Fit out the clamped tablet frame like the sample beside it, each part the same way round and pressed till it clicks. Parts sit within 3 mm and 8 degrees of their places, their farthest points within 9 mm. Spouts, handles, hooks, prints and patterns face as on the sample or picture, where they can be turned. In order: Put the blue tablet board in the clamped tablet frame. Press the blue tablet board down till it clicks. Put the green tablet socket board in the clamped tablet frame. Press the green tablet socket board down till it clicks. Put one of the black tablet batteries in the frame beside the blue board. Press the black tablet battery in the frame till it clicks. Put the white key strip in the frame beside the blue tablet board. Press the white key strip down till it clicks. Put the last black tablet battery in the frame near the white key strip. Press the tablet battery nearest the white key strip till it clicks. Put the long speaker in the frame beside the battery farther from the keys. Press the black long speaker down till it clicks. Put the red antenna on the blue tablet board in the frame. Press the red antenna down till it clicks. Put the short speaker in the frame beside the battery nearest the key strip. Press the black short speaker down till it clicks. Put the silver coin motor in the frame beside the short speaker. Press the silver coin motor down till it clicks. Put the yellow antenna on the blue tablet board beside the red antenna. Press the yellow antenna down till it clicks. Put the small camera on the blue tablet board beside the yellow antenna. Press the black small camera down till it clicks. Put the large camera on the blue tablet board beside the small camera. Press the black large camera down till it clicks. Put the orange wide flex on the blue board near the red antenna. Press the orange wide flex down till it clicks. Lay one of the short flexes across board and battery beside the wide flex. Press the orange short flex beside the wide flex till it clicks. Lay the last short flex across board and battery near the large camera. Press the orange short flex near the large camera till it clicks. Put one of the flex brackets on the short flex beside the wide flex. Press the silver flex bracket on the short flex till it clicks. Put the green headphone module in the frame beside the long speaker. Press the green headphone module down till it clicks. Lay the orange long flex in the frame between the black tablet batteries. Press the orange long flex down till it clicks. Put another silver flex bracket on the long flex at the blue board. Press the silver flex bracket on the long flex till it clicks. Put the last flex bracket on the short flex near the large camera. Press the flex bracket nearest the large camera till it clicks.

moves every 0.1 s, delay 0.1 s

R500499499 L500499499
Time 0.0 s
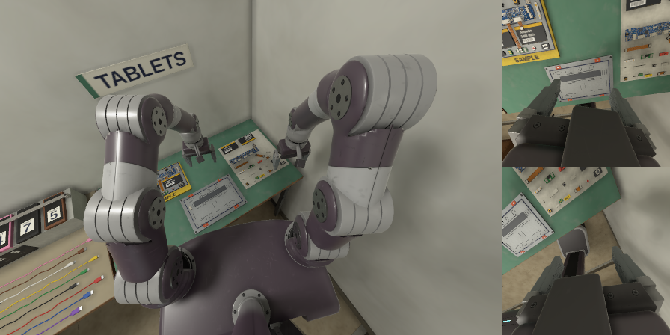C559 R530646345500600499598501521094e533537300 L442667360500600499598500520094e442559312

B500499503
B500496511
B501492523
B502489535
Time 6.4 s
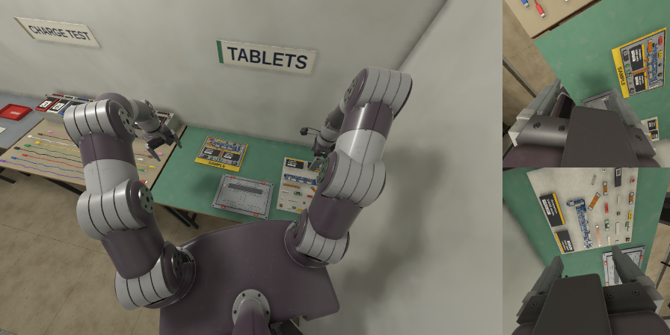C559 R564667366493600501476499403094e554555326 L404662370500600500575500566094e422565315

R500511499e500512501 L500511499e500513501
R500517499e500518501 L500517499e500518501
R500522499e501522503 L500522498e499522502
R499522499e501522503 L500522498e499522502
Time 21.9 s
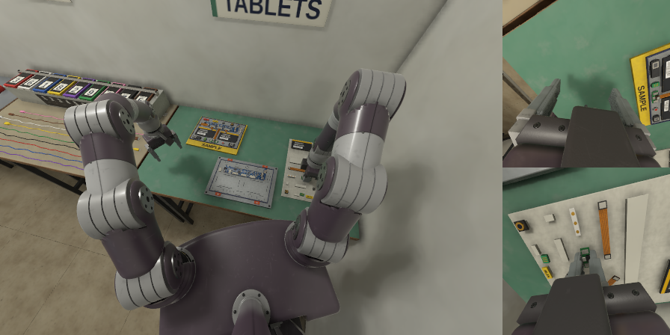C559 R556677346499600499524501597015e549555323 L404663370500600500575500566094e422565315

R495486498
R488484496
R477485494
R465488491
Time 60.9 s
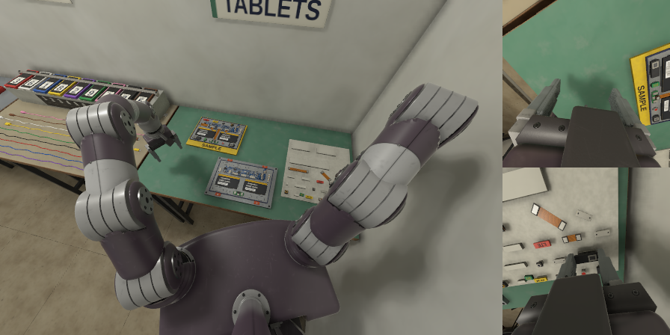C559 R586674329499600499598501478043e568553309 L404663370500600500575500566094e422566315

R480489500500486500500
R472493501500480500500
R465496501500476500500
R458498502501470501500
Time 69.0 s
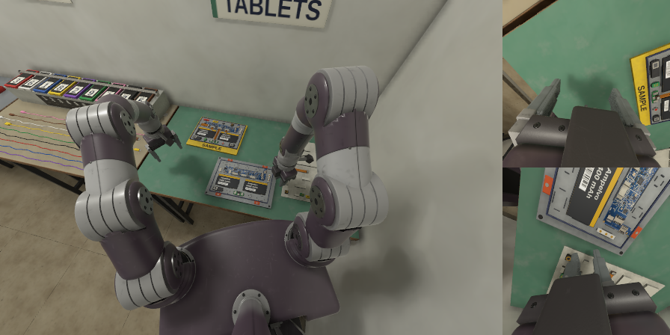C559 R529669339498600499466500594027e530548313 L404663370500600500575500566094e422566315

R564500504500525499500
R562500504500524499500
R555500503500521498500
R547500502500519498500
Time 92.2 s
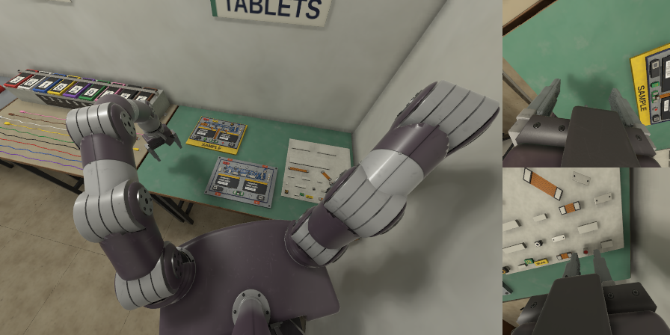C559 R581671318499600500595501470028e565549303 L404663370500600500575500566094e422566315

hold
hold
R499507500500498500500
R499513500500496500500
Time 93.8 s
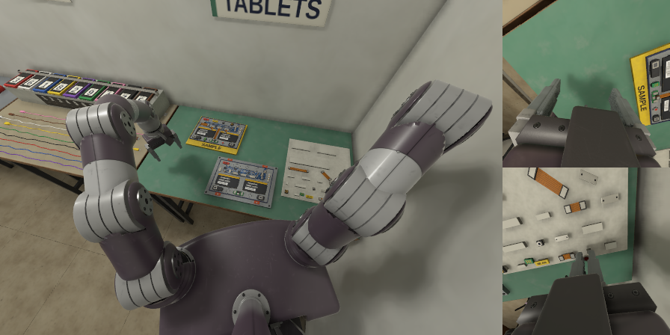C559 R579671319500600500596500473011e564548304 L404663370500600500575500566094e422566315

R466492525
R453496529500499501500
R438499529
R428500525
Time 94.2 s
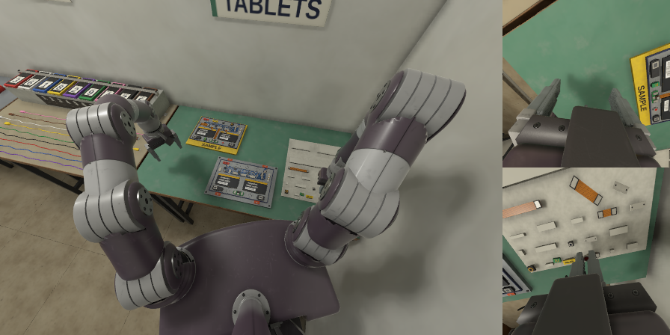C559 R565668328501600498596498474011e553546308 L404663370500600500575500566094e422566315

R420500515
R417499506501499502500
R418499494
R422500485
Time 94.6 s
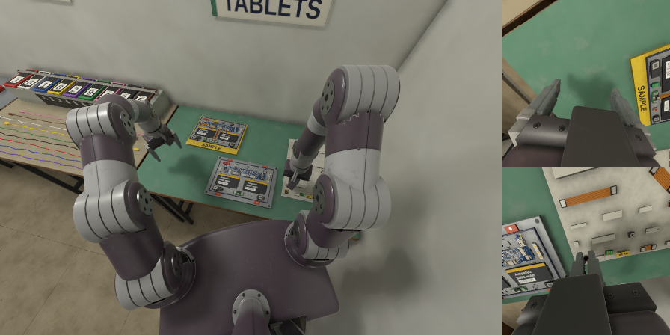C559 R534668336503600499597497474011e533546312 L404663370500600500575500566094e422566315

R433501478
R443501476
R456503480
R467505486499499502500
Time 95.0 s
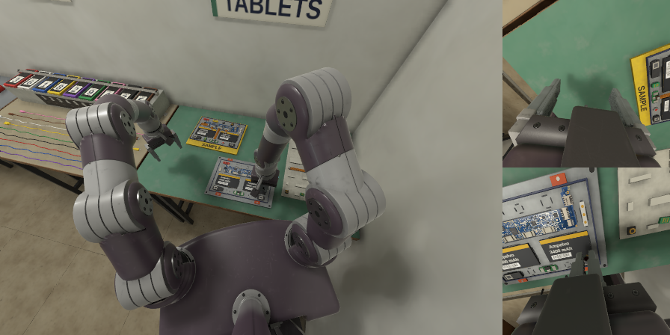C559 R506668329502600500597498475011e516546308 L404663370500600500575500566094e423566315

R478507493
R486508497
R492508499
R498506499
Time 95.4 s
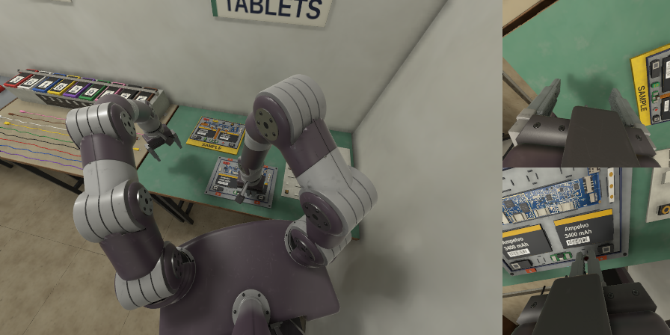C559 R495671326501600499597499476011e509549307 L404663370500600500575500566094e423566315

hold
hold
hold
R501504500
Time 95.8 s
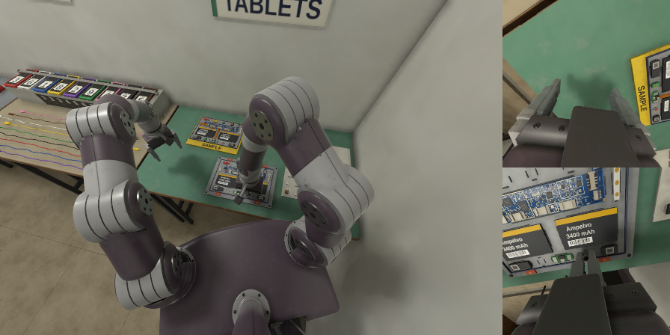C559 R494673325501600499597499476011e508550308 L404663370500600500575500566094e423566315

R500507500501500501500
R500506500
R501503499500500500510
R501501499500500500505
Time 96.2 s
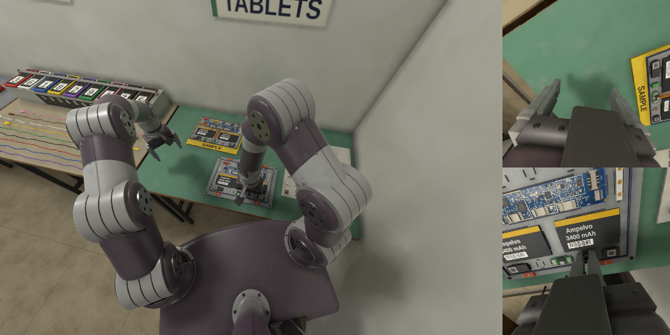C559 R494675326500600500597500476011e507552309 L404663370500600500575500566094e423566315

hold
hold
hold
R501497499
R501495499
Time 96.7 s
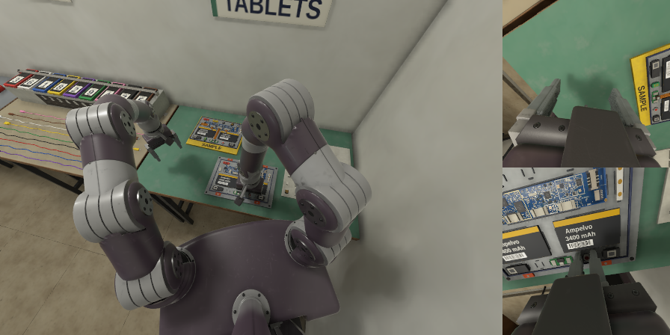C559 R494675326500600500597500476016e507552310 L404663370500600500575500566094e423566315

R500495500
hold
hold
hold
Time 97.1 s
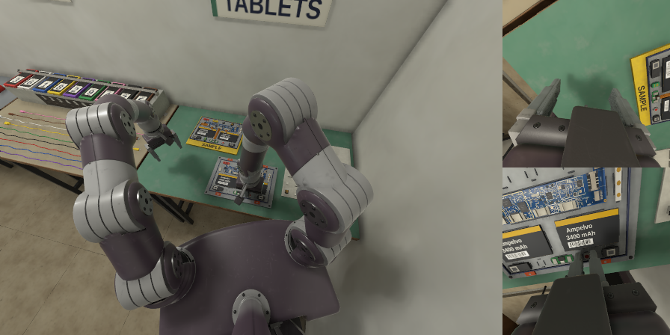C559 R494674326500600500597500476016e507551309 L404663370500600500575500566094e423566315

R501499499500500500485
hold
hold
hold
R500502499
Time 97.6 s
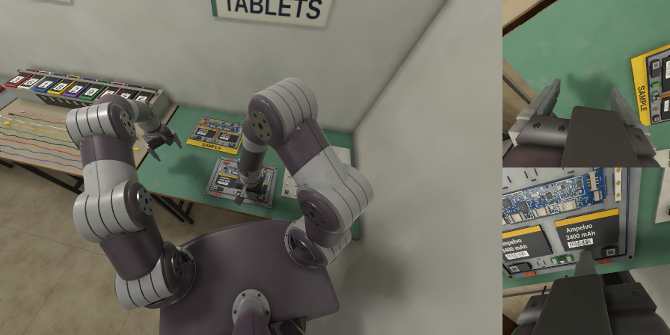C559 R494674326500600499597500476000e508551309 L404663370500600500575500566094e423566315

R501505499
R501507499
R502509498
R502510498
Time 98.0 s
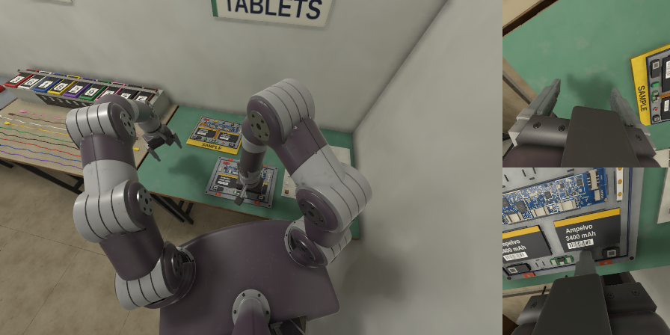C559 R494675326500600500597500476000e507552310 L404663370500600500575500566094e423566315

hold
hold
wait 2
R502506499
R502502499
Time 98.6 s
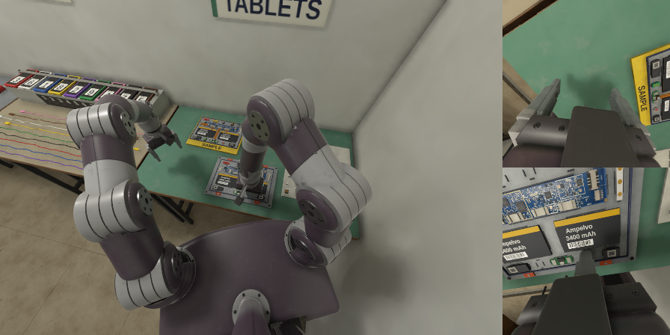C558 R494675326500600500597500476000e507552310 L404663370500600500575500566094e423566316

R501497499
R502492499500499500527
R507487499500496500500
R514486499500491500500
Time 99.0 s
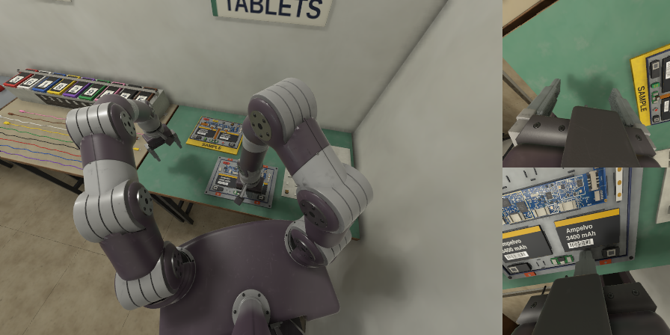C559 R495674326500600499597500476013e508551308 L404663370500600500575500566094e423566314

R526488499500482500500
R538491499500473500500
R549494500500464500500
R557496501501459499500
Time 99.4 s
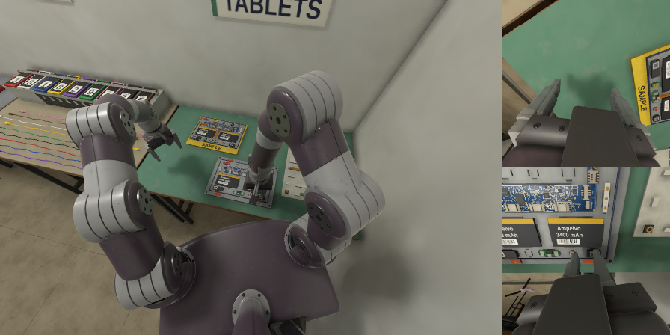C559 R505669326499600499600501501027e516546306 L404663370500600500575500566094e423566315

R560498504501457499500
R561500507500457499500
R563500505500456498500
R564501498501457498500
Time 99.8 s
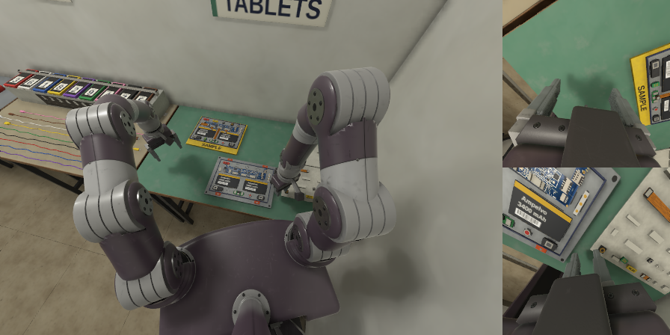C559 R528668328498600499581502558027e531545308 L404663370500600500575500566094e422566315

R557502492501462498500
R547503489500467498500
R532504491500476498500
R519505494500485498500
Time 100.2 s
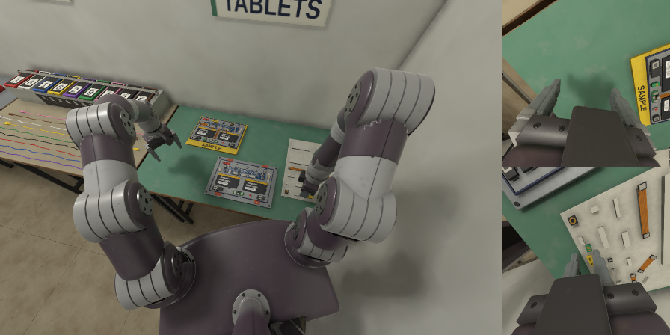C559 R551669325498600499538501593027e545545307 L404663370500600500575500566094e422566315

R509505496
R503505498500498499500
R501503499
hold
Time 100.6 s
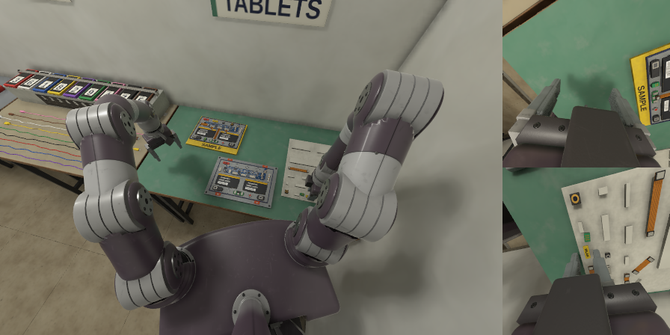C559 R556671324499600499525501597027e549547308 L404663370500600500575500566094e422566315

hold
hold
R500506499
R500512499
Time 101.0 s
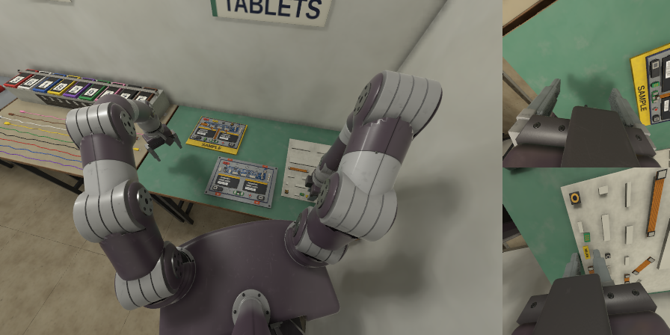C559 R556672324500600499525501597027e549547309 L404663370500600500575500566094e422566315

R500512499
R500507499500501500480
hold
hold
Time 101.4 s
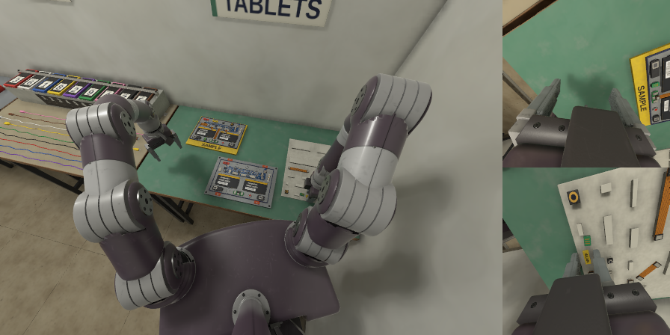C559 R556676324500600499525501597015e551551312 L404663370500600500575500566094e422566315

hold
hold
R500495499500500500496
R500490500
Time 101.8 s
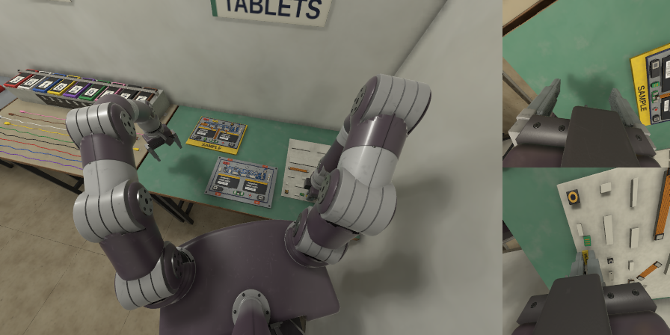C559 R556676324500600499525501597010e551551312 L404663370500600500575500566094e422566315

R496486502
R490485504
R480486509
R471489514
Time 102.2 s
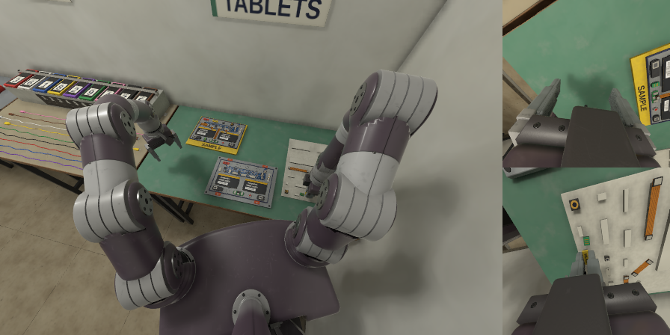C559 R553670325500600499526501597010e548547309 L404663370500600500575500566094e422566315

R460493519
R450497524501499501500
R444499527
R442500528
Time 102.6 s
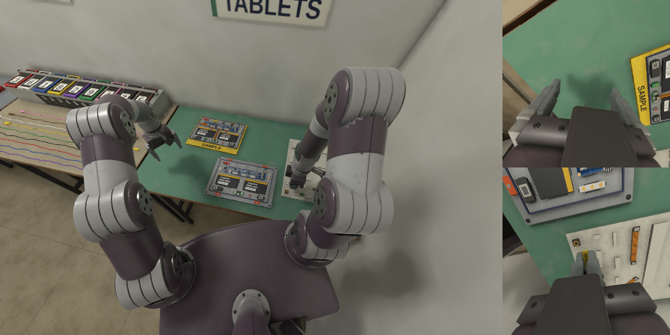C559 R536668334501600499525501597010e537546310 L404663370500600500575500566094e422566315

R441500529500500502500
R441500529
R441500529
R441500528
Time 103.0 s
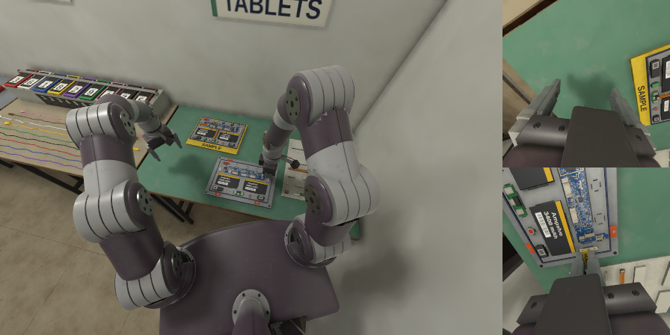C559 R512668347501600499525501597010e523549316 L404663370500600500575500566094e423566315

R444500527
R447501526
R455503522
R465505517
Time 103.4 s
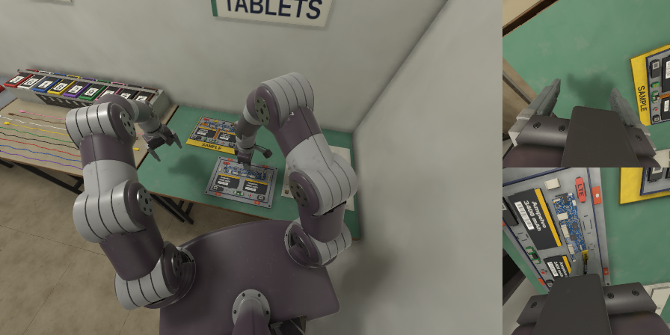C559 R489668358501600499525501597010e510556321 L404663370500600500575500566094e423566315

R477507512
R486508508
R494508503
R499506500
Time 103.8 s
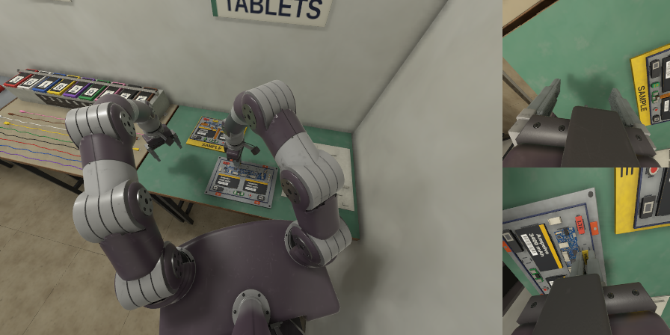C559 R480671363500600499524501597010e504562324 L404663370500600500575500566094e423566314

hold
hold
hold
R501503499
R501506499500499500500
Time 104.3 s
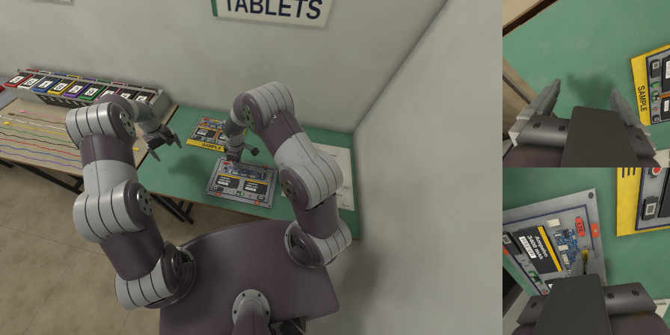C559 R480673363500600499525501597010e503563325 L404663370500600500575500566094e423566314

R500506499
R500504499500500500510
R501502499501500500505
R501499499
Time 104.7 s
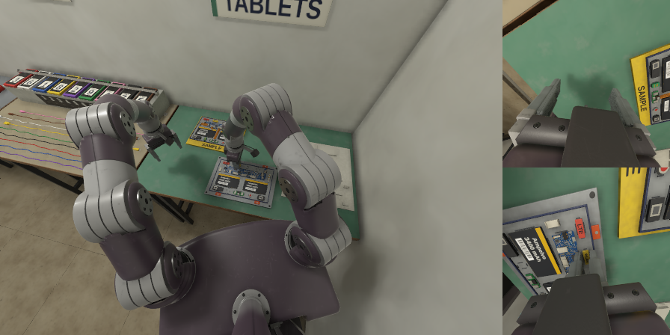C559 R480675363500600499524501597020e502565326 L404663370500600500575500566094e423566314

R501498500500500500500
R501496501
R501495501
R501496501
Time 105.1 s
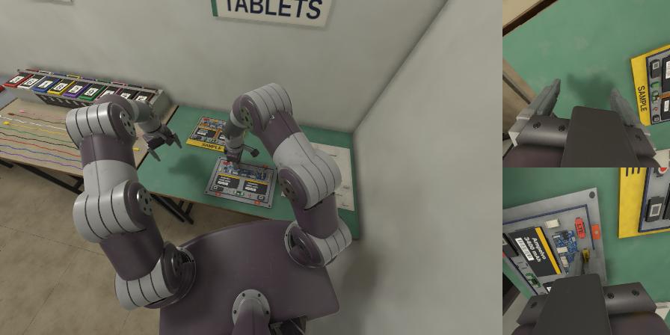C559 R480675363500600499524501597015e502564326 L404663370500600500575500566094e423566314

hold
hold
R500500500500500500485
hold
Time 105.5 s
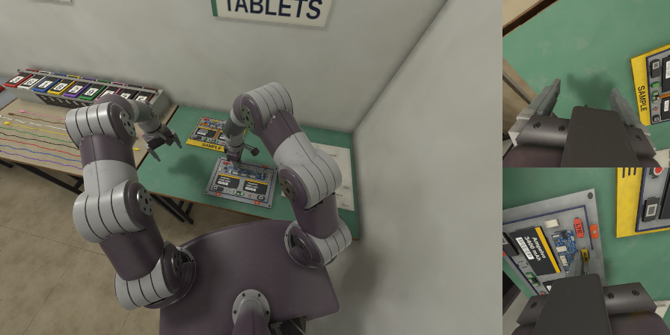C559 R480674364500600499524501597015e503564326 L404663370500600500575500566094e423566314

R501499499
hold
hold
R501503498
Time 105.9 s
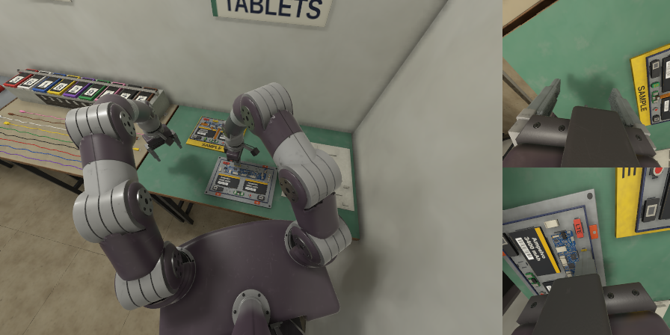C559 R480674364500600499524501597000e503564326 L404663370500600500575500566094e423566314

R502508498
R502510497
R503513497
R503514496
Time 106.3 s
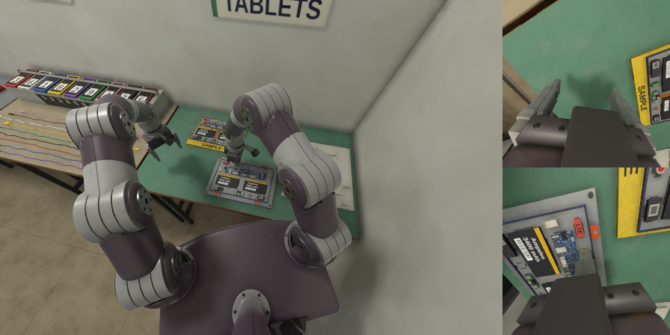C558 R480675364500600500524500597000e503565327 L404663370500600500575500566094e423566315

hold
hold
hold
R502509497
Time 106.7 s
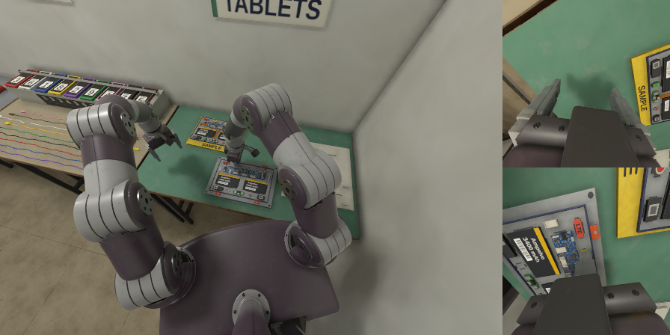C558 R480675364500600500524500597000e502565327 L404663370500600500575500566094e423566316

R502504498
R501498499
R501492499500500500527
R504487498
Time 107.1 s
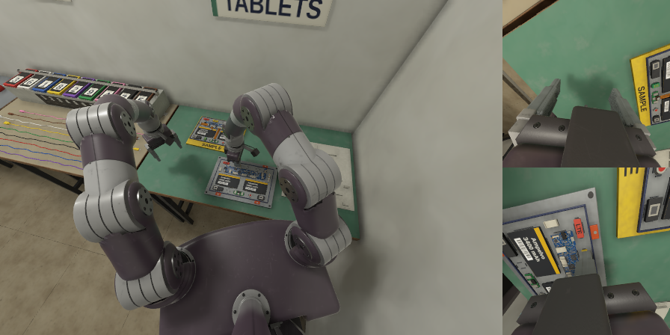C559 R480674363500600499524501597001e503564326 L404663370500600500575500566094e423566314

R510486496
R518488493
R526490490
R536493487
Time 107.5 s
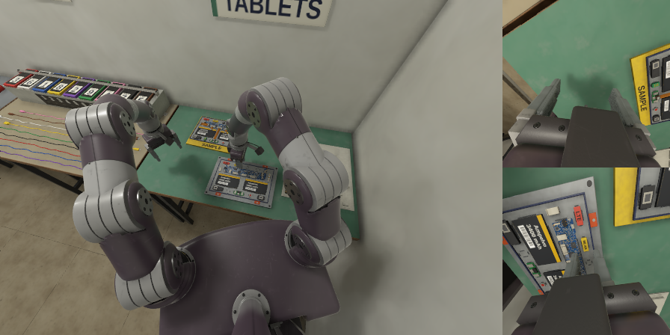C559 R485669362500600500524500597027e506560324 L404663370500600500575500566094e423566314

R544497484
R551498481
R555499479
R557499478
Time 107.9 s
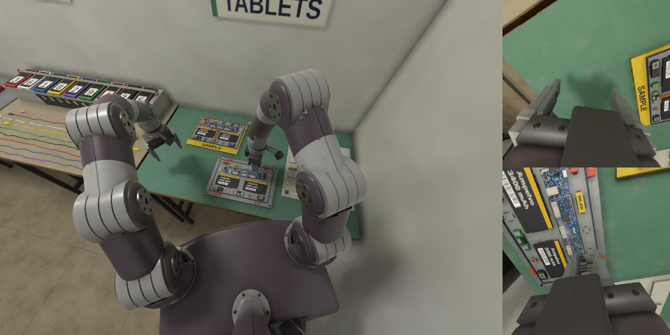C559 R504668355499600500524500597027e516554320 L404663370500600500575500566094e423566314

R557499479
R558500479
R557500479
R557500478
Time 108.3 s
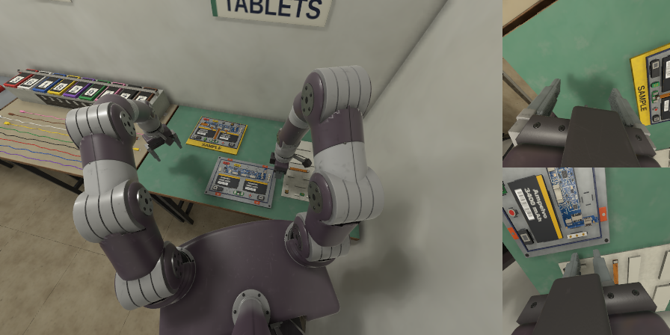C559 R527668346499600500524501597027e529549316 L404663370500600500575500566094e422566315

R557499478
R554500480
R549500481
R541501485
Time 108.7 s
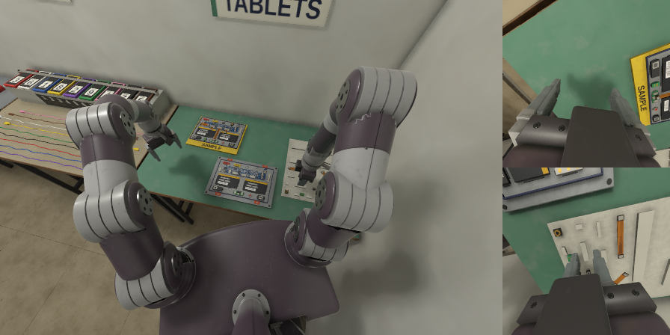C559 R550668338498600500524500597027e543547312 L404663370500600500575500566094e422566315

R532503488
R522505491
R514505494
R507505497
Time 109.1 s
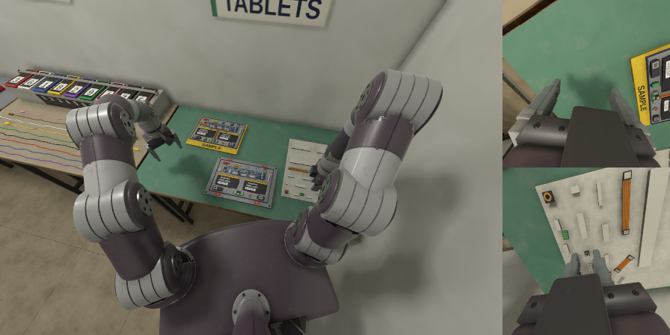C559 R561670333499600500524500597027e551548310 L404663370500600500575500566094e422566315

R502505499
hold
hold
hold
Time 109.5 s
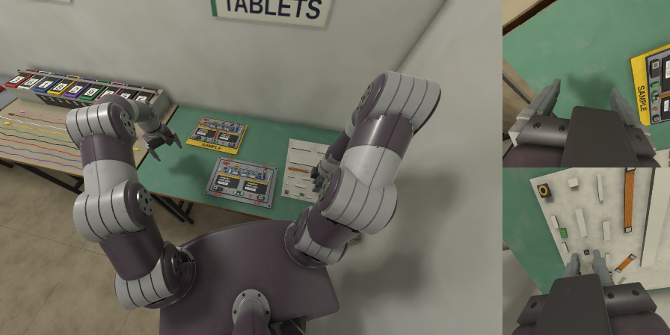C559 R562672333499600500524501597027e552550312 L404663370500600500575500566094e422566315

R500506499
R500512499
R500511499499500500500
R500507499500500500480
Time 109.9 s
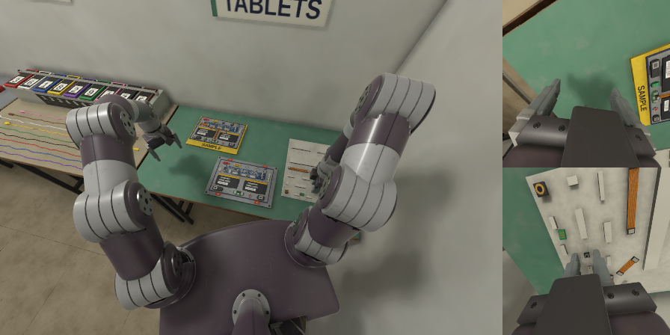C559 R562675333499600499524501597027e553551314 L404663370500600500575500566094e422566315

R500503499500500500500
hold
hold
hold
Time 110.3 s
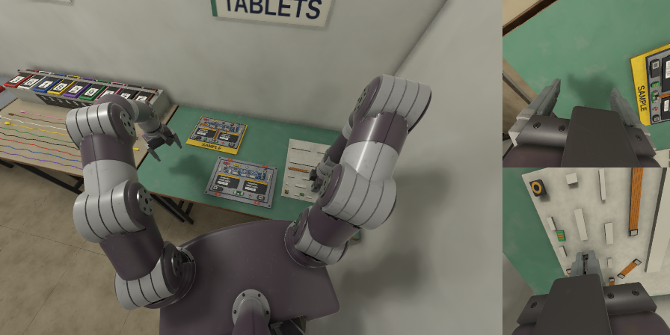C559 R563676333499600499524501597010e554553315 L404663370500600500575500566094e422566315

R500496499500500500496
R499491500
R494486501
R488484504
R477486508
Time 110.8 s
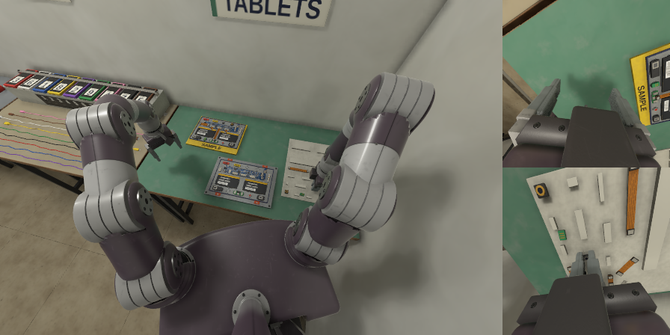C559 R562673333500600499524501597010e552551313 L404663370500600500575500566094e422566315

R466489512
R453493516
R444496520
R440498522
